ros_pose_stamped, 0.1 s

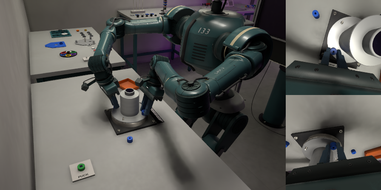R 444 -55 58, -28 -2 -96, 10 -100 -1, 21. L 343 37 58, 28 2 -96, 9 -100 0, 21. Base. Camera 676 739 593, -36 -78 -51, -91 40 2
right_pose: {position: {x: 0.4445, y: -0.0547, z: 0.0584}, orientation: {x: 0.988, y: 0.048, z: -0.144, w: 0.004}}
right_gripper: {position: 0.0208}
left_pose: {position: {x: 0.3434, y: 0.0375, z: 0.0578}, orientation: {x: -0.989, y: -0.044, z: -0.144, w: 0.005}}
left_gripper: {position: 0.0208}
base: {forward: 0.0000, left: 0.0000, turn_left: 0.000}

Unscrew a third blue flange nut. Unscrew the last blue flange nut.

right_pose: {position: {x: 0.4442, y: -0.0552, z: 0.0583}, orientation: {x: 0.989, y: -0.005, z: -0.144, w: -0.004}}
right_gripper: {position: 0.0155}
left_pose: {position: {x: 0.3432, y: 0.0381, z: 0.0578}, orientation: {x: -0.990, y: 0.008, z: -0.143, w: -0.002}}
left_gripper: {position: 0.0155}
